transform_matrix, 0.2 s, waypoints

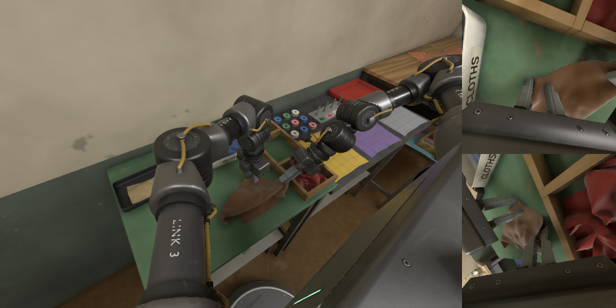R 363 -236 52, 22 55 -80, -26 -76 -60, 9. L 452 -175 14, -3 -12 -99, -100 0 3, 24. Base. Camera 161 175 615, 52 -43 -74, -60 -80 5
right matrix: 0.938 -0.264 0.225 0.363 -0.346 -0.759 0.552 -0.236 0.025 -0.596 -0.803 0.052; gripper: 0.009
left matrix: 0.007 -1.000 -0.028 0.452 -0.993 -0.003 -0.117 -0.175 0.117 0.029 -0.993 0.014; gripper: 0.024
base: 0.000 0.000 0.000

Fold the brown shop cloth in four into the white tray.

right matrix: 0.938 -0.264 0.225 0.364 -0.346 -0.759 0.552 -0.236 0.024 -0.596 -0.803 0.052; gripper: 0.005
left matrix: 0.004 -1.000 -0.029 0.451 -0.993 -0.001 -0.117 -0.173 0.117 0.030 -0.993 0.011; gripper: 0.021
